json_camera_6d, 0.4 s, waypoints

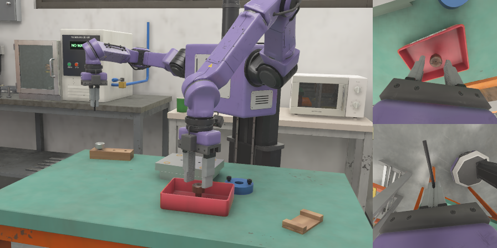R -366 -82 1530, -2 98 18, 91 -5 42, 5. L 28 133 922, -2 98 18, 71 14 -69, 48. Base. Camera 360, 2 -98 -18
{"right": {"position": [-0.366, -0.082, 1.530], "rotation": [-0.421, -0.174, 0.890, 0.907, -0.054, 0.419], "gripper": 0.005}, "left": {"position": [0.028, 0.133, 0.922], "rotation": [0.704, -0.111, 0.701, 0.710, 0.142, -0.690], "gripper": 0.048}, "base": [0.000, 0.000, 0.000]}

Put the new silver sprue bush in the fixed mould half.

{"right": {"position": [-0.366, -0.082, 1.530], "rotation": [-0.421, -0.174, 0.890, 0.907, -0.054, 0.419], "gripper": 0.000}, "left": {"position": [-0.029, 0.091, 0.986], "rotation": [0.766, -0.094, 0.636, 0.643, 0.152, -0.751], "gripper": 0.048}, "base": [0.000, 0.000, 0.000]}
